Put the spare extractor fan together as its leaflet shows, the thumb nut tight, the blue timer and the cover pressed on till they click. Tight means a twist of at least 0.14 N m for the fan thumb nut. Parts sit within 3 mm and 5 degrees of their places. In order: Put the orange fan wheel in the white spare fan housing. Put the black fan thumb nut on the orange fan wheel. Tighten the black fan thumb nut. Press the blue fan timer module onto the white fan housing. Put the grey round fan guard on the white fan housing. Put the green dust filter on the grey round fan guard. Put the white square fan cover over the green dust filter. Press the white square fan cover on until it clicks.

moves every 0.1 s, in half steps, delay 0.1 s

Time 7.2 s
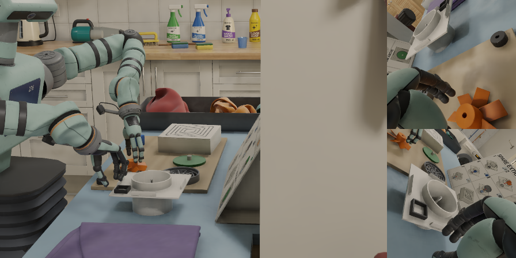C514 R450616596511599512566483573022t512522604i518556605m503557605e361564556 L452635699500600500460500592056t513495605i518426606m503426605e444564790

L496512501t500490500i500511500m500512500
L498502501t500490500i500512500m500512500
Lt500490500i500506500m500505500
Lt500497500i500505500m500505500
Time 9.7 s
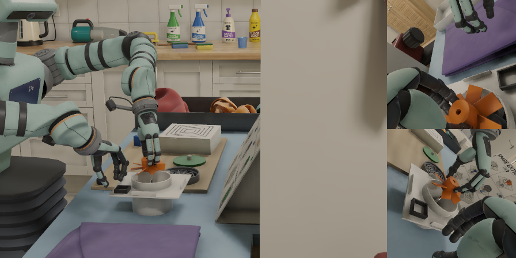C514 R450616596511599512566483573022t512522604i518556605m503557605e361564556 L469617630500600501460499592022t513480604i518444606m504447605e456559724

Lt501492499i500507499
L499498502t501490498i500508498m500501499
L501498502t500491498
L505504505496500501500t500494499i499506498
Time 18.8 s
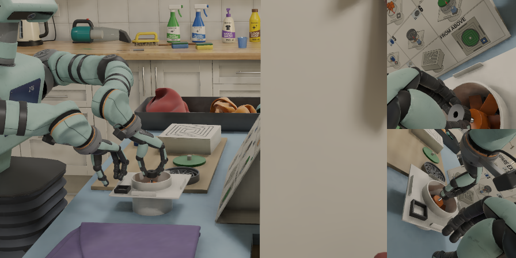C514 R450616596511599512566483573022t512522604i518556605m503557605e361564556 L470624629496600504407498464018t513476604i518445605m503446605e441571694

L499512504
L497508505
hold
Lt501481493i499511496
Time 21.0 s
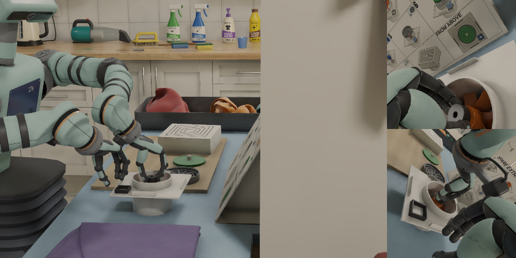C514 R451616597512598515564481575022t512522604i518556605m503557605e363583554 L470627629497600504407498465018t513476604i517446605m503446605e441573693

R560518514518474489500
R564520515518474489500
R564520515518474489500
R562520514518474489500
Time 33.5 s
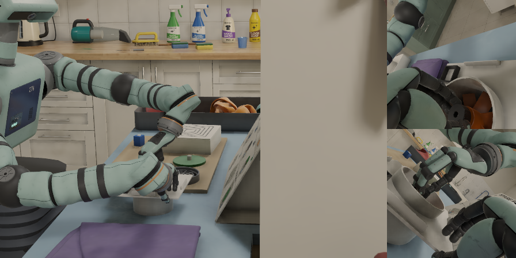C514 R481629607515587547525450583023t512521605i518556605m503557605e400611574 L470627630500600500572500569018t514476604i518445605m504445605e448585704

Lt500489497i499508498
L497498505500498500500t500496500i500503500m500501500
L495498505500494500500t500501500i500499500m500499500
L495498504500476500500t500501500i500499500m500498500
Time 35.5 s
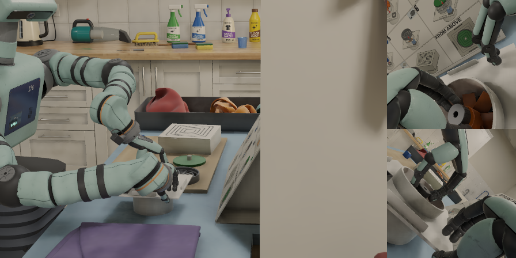C514 R481629607515587548525450583022t513522605i518556605m503557605e400610574 L470627629500600500406500465028t513481605i518441605m504440606e443574696

hold
Lt500496500i500503500m500504500
Rt501501499 L499496502500502500500t500494500i500506500m500506500
L499496504500504500500
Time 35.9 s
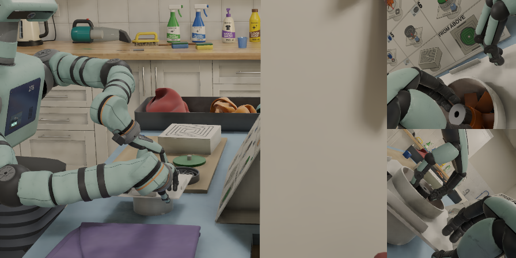C514 R481629607515587547525450583022t512522605i518556605m503557605e400610574 L470627629500600500407500464027t513481605i518441606m504441606e442574696

L497496505500506500500t500495499i500503499m500502499
L497496505500522500500t502482494i499511496m500504497
L499496504500544500500t503471488i499518493m500508496
L499494504500574500500i499519493
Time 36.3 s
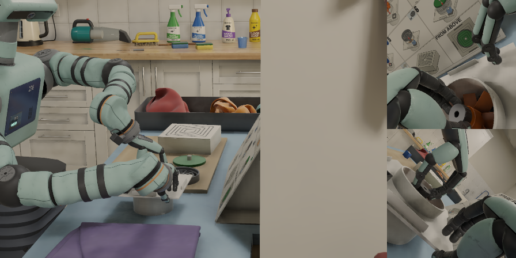C514 R481629607515587547525450583022t513522604i518556605m503557605e400610574 L470627629500600500403500477019t513476604i518444605m503446604e446574700

L499494504500598500500t502471488i499521492m500509497
Rt499500500 L499494502498608501500t502472488
L499494502498612501500t502474489i500520492m501508497
L499494502498612501500t501477491i501517494m501506497
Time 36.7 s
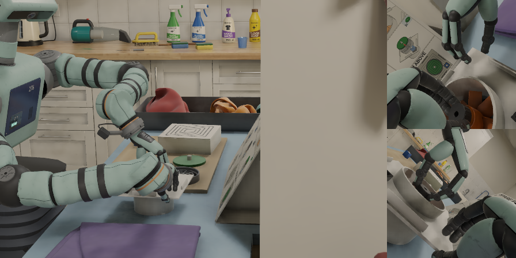C514 R481629607515587547525450583022t513522604i518556605m503557605e400610574 L470627629500600501412500548017t513475604i516444605m503447605e455582718

L498494501498612501500t500481493i501514495m501505498
L496496501498612501500t500484495i499512497m500504499
L494496502498610501500t500486495i499511497m500504499
L493496504499610502500t501487496i499510497m500503499
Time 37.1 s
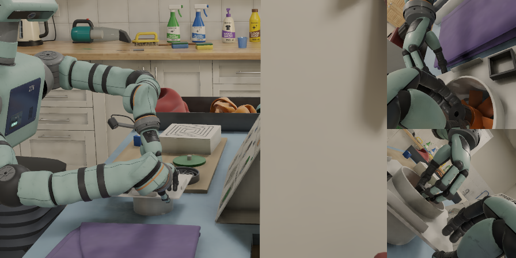C514 R481629607515587547525450583022t512522604i518556605m503557605e400610574 L470627629501600501468499595018t513476604i518445605m503446605e457587725

L493498504499610502500t501488497i500510497
L497498503498600501500
L503498503500590500500t501484495i500512496m501504498
L501498504500570500500t501483494
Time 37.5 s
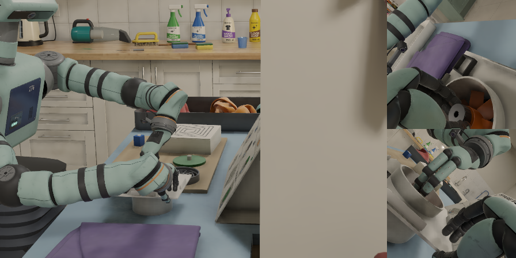C514 R481629607515587547525450583022t512522604i518556605m503557605e400610574 L470627630500600500546500589019t513477604i518445605m503446605e453591715

L497498505500536500500
Lt501481494i499513496m500504499
Lt501477491i499516494m500506498
Lt502475491i499517494m500507498
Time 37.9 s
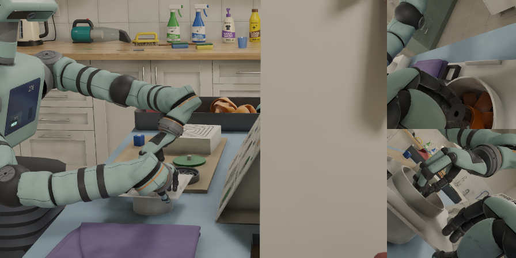C514 R481629607515587547525450583022t512522604i518556605m503557605e400610574 L470627630499600499572501569018t513476604i518445605m504446605e447586703

Rt501500500 Lt502476491
Lt503477491
Lt502479492i498515495m500506498
Lt502481493i498513495m500505498
Lt502483494i499513496
Lt502484495i500512496m500504498
Li500513496
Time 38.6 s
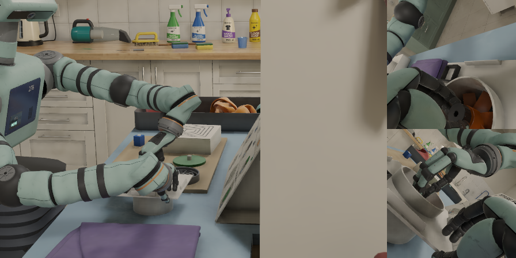C514 R481629607515587547525450583022t513522604i518556605m503557605e400610574 L470627630499600500572501569018t512476604i518444605m503446605e447586703

Lt502487496i499510497m500504499
L496498507499498498500t500495499i499504499m500501500
L495498505499494498500t500501500i500499500m500499500
L495496505500478500500t500501500i500499500m500499500
L493496504500456500500t500501500i500498500m500498500
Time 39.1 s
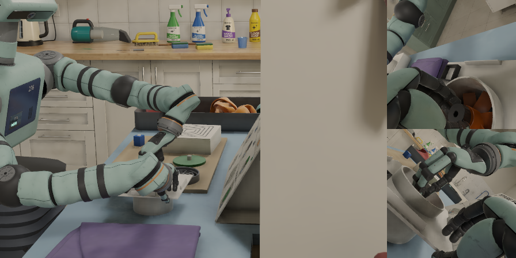C514 R481629607515587547525450583022t513522604i518556605m503557605e400610574 L470627630500600500569500572021t512478604i518443605m503445605e450588708

L493496504500428500500t501502500i500498500m500498500
L496496501500404500500t501502500i500497500m500497500
L498494501498392501500i500498500m500497500
L502494501498390501500t500502500i500499500
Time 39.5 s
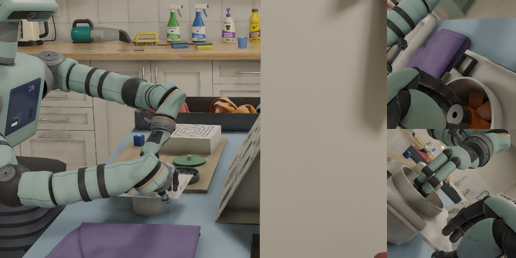C514 R481629607515587547525450583022t513522604i518556605m503557605e400610574 L470627630501600501526499596025t512479604i518441605m503442605e455591720

Rt500501500 L502494501498390501500
L502494499498390499500
L500494500498388499500t501501500
L497494503499388498500m501500500
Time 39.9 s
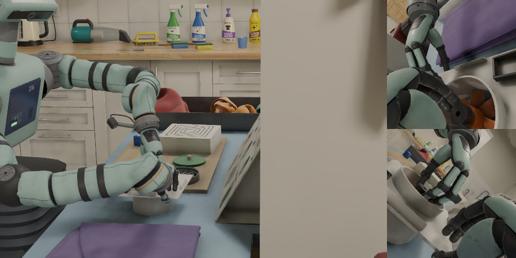C514 R481629607515587547525450583022t513522604i518556605m503557605e400610574 L471627630500600501446499584028t512481604i518440605m503440605e457583724

L497494503500388500500e470460421
L496496501500388500500
Rt499500500 L497498503501390498500
L499498502503394497500
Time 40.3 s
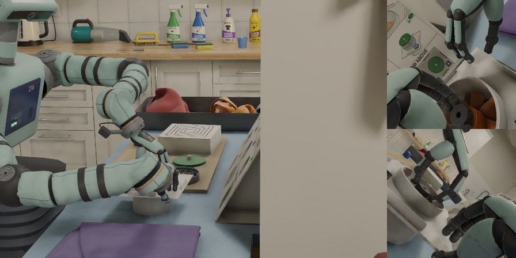C514 R481629607515587547525450583022t513522604i518556605m503557605e400610574 L470627630499600499401499515029t513481604i518440605m504440605e451575709

L497496503504430499500
L495494504502474499500
hold
hold
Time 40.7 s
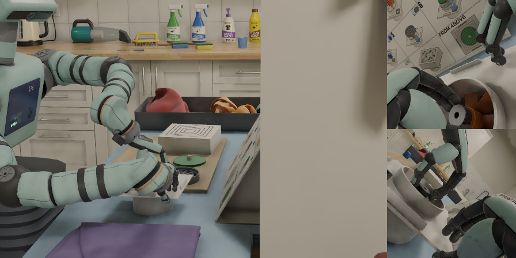C514 R481629607515587547525450583022t512522604i518556605m503557605e400610574 L470627630500600500407500463029t513482604i518440605m504440605e443572696

L497498503500502500500t500498500i500502500m500502500
Rt501500500 L496498501500504500500t500495500i500505500m500505500
L497496503501504502500
L497496503501506502500t500496500i500504500m500505500
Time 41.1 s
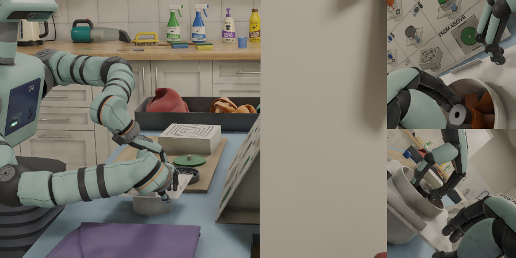C514 R481629607515587547525450583022t512522605i518556605m503557605e400610574 L470627630500600500406501465025t513480604i518442605m504442605e443572696

L499496502500522500500t500495499i499503499m500501500
L499496504498544501500t501485496i499510497m500504499
L499496504498574501500t502475491i499516494m500506497
L499496504500598500500t502474489i499517493m500508496
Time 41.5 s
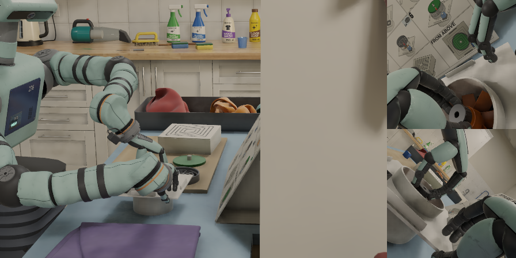C514 R481629607515587547525450583022t513522605i518556605m503557605e400610574 L470627630500600500402500482020t513478604i518445605m504445605e446573700

L499496504500610500500t502472488i499519492m500508496e545532585
L501494502498612501500t502471487i499520492m500509496
L499494502498612501500
L499496502498612501500t502472487
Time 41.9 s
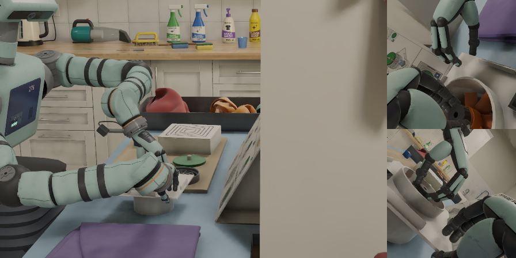C514 R481629607515587547525450583023t513521605i518556605m503557605e400610574 L470627630500600501425499566017t514476604i516445605m503446604e457581722

L496496501498612501500t501475489i501518493m501507497
Rt500501500 L494496502498610501500t500478491i502516494
L492496502498610501500t499480493i502515495m501506498
Rt499501500 L493496504499610502500t499481493i501514495
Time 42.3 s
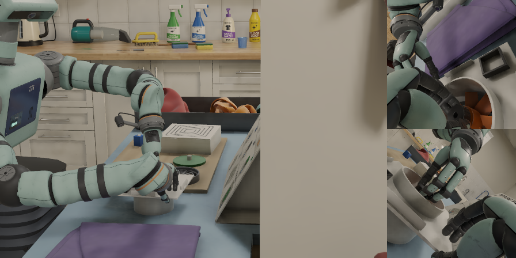C514 R481629607515587547525450583023t513521605i518556605m503557605e400610574 L470627630501600501489499599018t514476604i516445605m503446604e457587725

Rt499501500 L497498503499602502500i499513496m501506498
L502498501500594500500t501482494i499512496m500506498
L501498504500570500500i499511496
Rt501501500 L497498503500534500500t501481493i499513495m500506497
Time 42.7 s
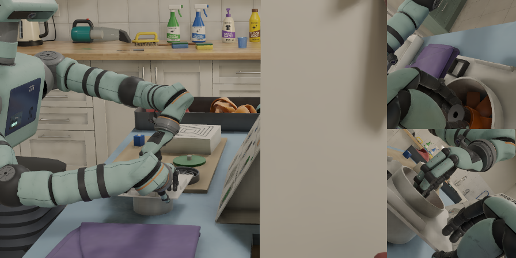C514 R481629607515587547525450583023t512521605i518556605m503557605e400610574 L470627630500600500562500579018t512476604i518445605m504445605e451588710

hold
L495498505t502478492i499514495m501507497
Lt503474489i499517494m501508497
Lt504470487i499519492m500509496
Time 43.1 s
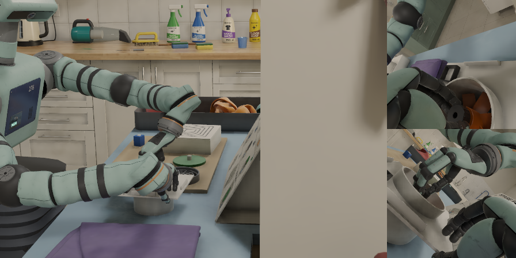C514 R481629607515587547525450583023t512521605i518556605m503557605e400610574 L470627630500600500573500569018t512476604i517446605m503445604e448586704

Rt501502499 L495498505500498500500t501484495i500510497m500505498
Lt500501500i501500500m499500500
L495496504500486500500i501499500m500499500
L492496502500466500500t500502500i500498500m500498500
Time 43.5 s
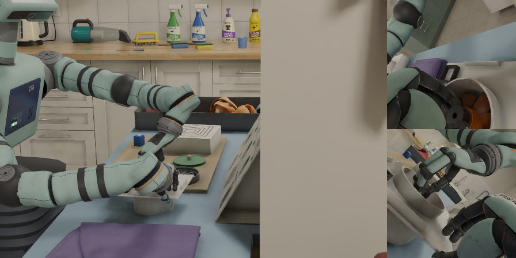C514 R481629607515587547525450583022t512522604i518556605m503557605e400610574 L470627630500600500572500569019t511477604i517446605m503445604e448586705

L495496504500438500500t501501500i500497500m501497500
Rt501501500 L495496504500410500500t501501500
L497494503498394501500i500499500m500499500
L501494502498390501500t500501500
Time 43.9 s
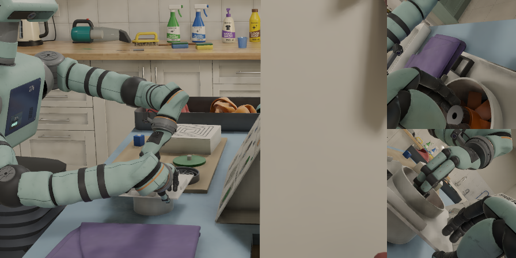C514 R481629607515587547525450583022t513522604i518556605m503557605e400610574 L470627630501600501534499594024t512479604i517443605m504442604e455590719

L504494499498390501500t500501500
Rt501502500 L504494501498390499500
R499498502 L501494502498390501500
L499494502500390500500i500499500
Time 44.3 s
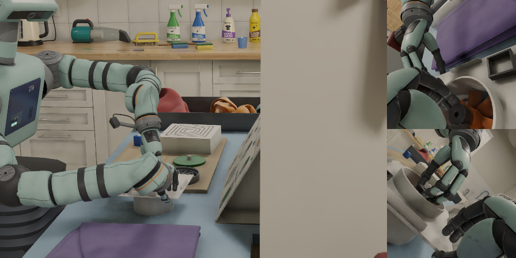C514 R481629607515587547525450583022t513522604i518556605m503557605e400610574 L470627630500600501453499588025t512480604i517442605m503442604e458582725

L497494503501388498500m500499500
L497494503501388498500
L496496501501388498500
Rt500500501 L498498501502388499500
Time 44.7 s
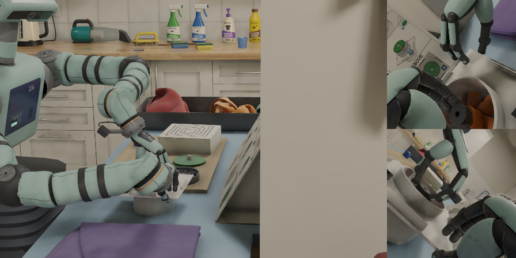C514 R481629607515587547525450583021t513523604i518556605m503557605e400610574 L470627630499600500403499524026t512480604i517441605m503441604e452574711

L499498502501414498500t501501500i500499500
L497496503501458498500m500499501
hold
Rt500499499 L497496505
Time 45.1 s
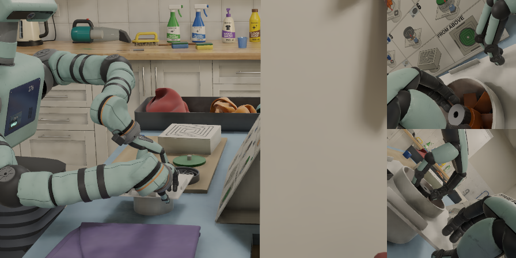C514 R481630607515587547525450583021t513523605i518556605m503557605e400610574 L471627630500600500407500464028t513481604i517441605m503440605e442571696

hold
Lt500496501i500503501m500505500
L499496504500502500500
L499496504500504500500t500496500i500504500m500506499
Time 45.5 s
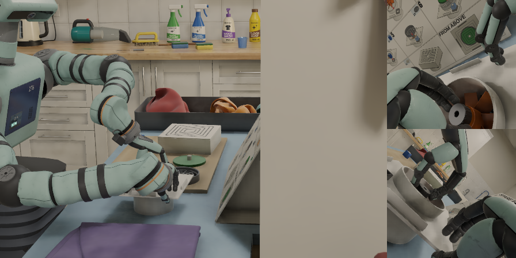C514 R481629607515587547525450583022t513522604i518556605m503557605e400610574 L470627630500600500407500464027t513481604i517441605m503441605e442571695

Lt500496499i500503499m500502499
L499496504500514500500t501483495i500512497m501505498
L497496505500532500500t503470488i499519493m501509497
L497496505498558501500t504464482i499524490m501511495e536504548
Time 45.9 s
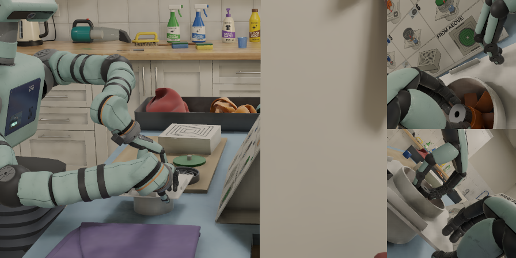C514 R481630607515587547525450583022t513522604i518556605m503557605e400610574 L471627630500600501405500469020t513477604i518444605m503446605e444571697

L499496504499588502500t504467484i499523490
L499496504501606502500t503469485i499522491m500512495
L501496502500610500500t502473488i498520492m500511496
L501496502498612501500t502477491i499517494m500509497
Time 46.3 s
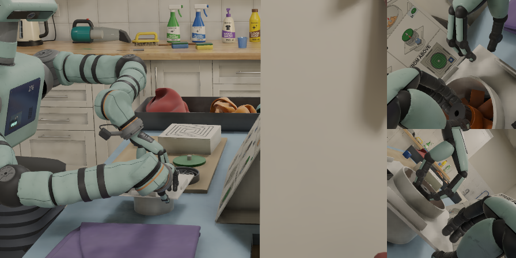C514 R481629607515587547525450583023t513521604i518556605m503557605e400610574 L471627630500600501404499529017t514475604i518445605m503446605e453574712

L499496502498612501500t501481493i500514496m501506498
L496496501498612501500t500485495i500511497m501505498
Rt499501500 L494496502498612501500t499489497i499509498m501503499
L492498502499612502500t499492498i499507498m501503499
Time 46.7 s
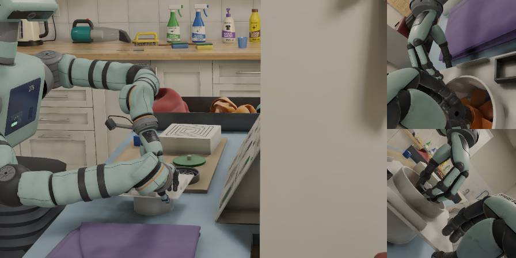C514 R481629607515587547525450583023t513521604i518556605m503557605e400610574 L470627630500600501468499595018t514476604i518444605m503446605e458585726

Rt500501500 L493498504501610502500t499492498i500506498
L495498504498606501500
L499498504498598501500t500488497i500508498
L503498503500584500500t501483495i499511497m500505498
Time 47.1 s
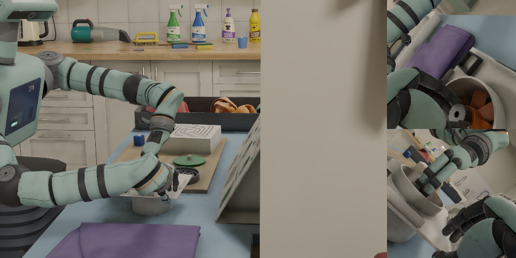C514 R481630607515587547525450583022t513522604i518556605m503557605e400610574 L470627630500600501539499592019t513477605i518445605m504446605e455589718

L501500504500552500500t501480493i499513496m500507497
Lt500481494
Lt500482494m500506498
L497498505501500498500i499512496
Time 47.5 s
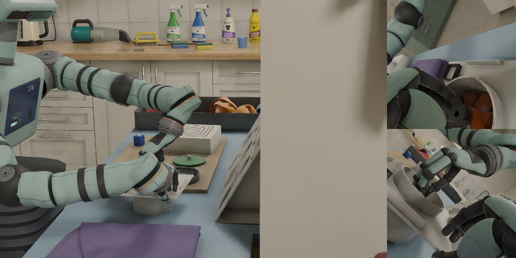C514 R481629607515587547525450583022t513522604i518556605m503557605e400610574 L470627630499600499572501569017t513476604i518445605m503447604e448586704

Lt500487496i499509497m501504498
L497498505501498498500t500496499i500503499m500501499
L495498505500494500500t500501500i500499500m500499500
L495498504500476500500t500501500i500499500m500499500
